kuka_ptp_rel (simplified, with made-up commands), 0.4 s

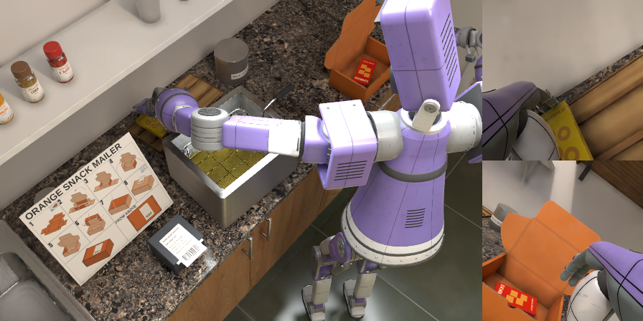R joints 28 36 8 108 75 -76 -30, 473 -241 1111, 29 28 -91, 65 64 41, 73, tips 15 3 125, 21 91 125, 4 91 125, -13 91 122. L joints 93 77 -118 60 79 -32 45, 412 667 957, -2 -2 -100, -70 -71 3, 96, tips 16 22 118, 21 -113 120, 4 -112 122, -13 -112 119. Torso joints 536. Base. Camera -628 505 2234, 55 -7 -83, -13 -99 -1

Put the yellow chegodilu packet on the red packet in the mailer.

R: PTP_REL {A1 0.16, A2 0.06, A3 0.06, A4 0.17, A5 0.04, A6 -0.06, A7 0.14}
R: GRIP(72.6)
L: PTP_REL {A1 10.98, A2 0.52, A3 -2.44, A4 12.11, A5 -9.33, A6 -10.70, A7 7.12}
L: SET_thumb({thumb_x -1.4, thumb_y -0.8, thumb_z 0.9})
